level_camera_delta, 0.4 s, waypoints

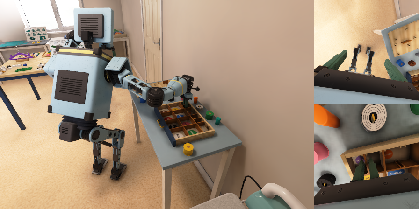R 202 689 1050, 1 100 0, 30 0 -95, 15. L -432 417 1411, 0 100 0, 95 0 -30, 110. Base. Camera 720, -1 54 84, 100 2 0

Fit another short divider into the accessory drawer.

R499459504 L500500500 B500500500
